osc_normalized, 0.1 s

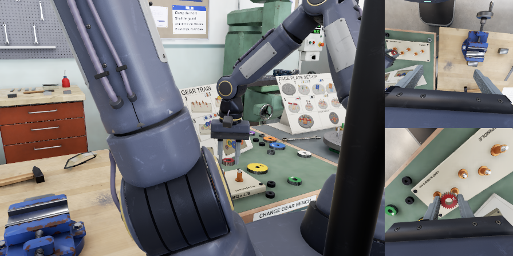R 468 -145 98, 0 0 -100, 55 83 0, 38. L 402 193 417, 0 0 -100, 0 100 0, 110. Base. Camera -228 328 449, 86 -43 -29, -45 -90 1

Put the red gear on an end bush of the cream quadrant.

[-0.005, 0.144, 0.000, 0.000, 0.000, 0.000, 0.49, 0.000, 0.000, 0.000, 0.000, 0.000, 0.000, -1.00, 0.000, 0.000, 0.000]
